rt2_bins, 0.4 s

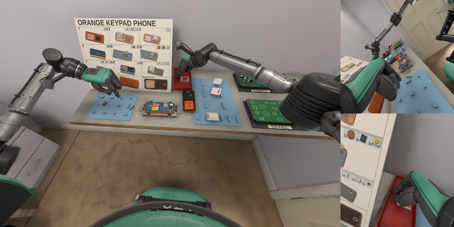R 693 15 29, -1 43 -90, 100 3 0, 0, tips 15 37 124, 16 55 126, 6 44 67, -10 42 60, -21 41 54. L 482 262 66, 1 -39 -92, -1 92 -39, 0, tips 21 -44 80, 17 -48 125, 6 -44 74, -10 -40 66, -22 -39 60. Base. Head 5 46. Camera 134 7 431, 59 6 -80, 8 -100 -1

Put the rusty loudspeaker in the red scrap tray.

0 127 128 124 128 128 128 255 128 128 128 128 128 128 128 128 128 128 128 128 128 128 128 128 128 128 128 128 128 255 128 128 128 128 128 128 128 128 128 128 128 128 128 128 128 128 128 128 128 128
